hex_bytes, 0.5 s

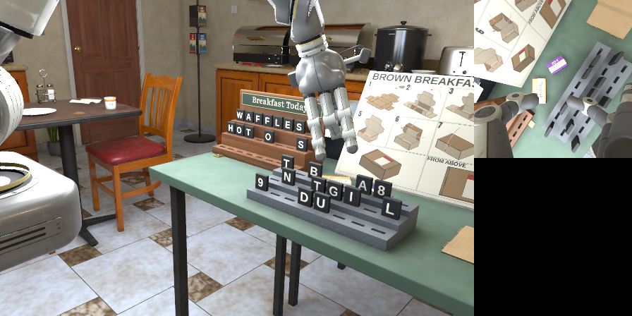R 224 181 813, 39 91 10, -25 21 -95, 46, tips 0 -36 158, 30 125 157, 0 34 160, -30 123 159. Base. Camera 340, 0 29 96, 100 -1 0

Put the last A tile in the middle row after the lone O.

9969E07C9802650BDDB1C800800800800800800800800800800800800800800800
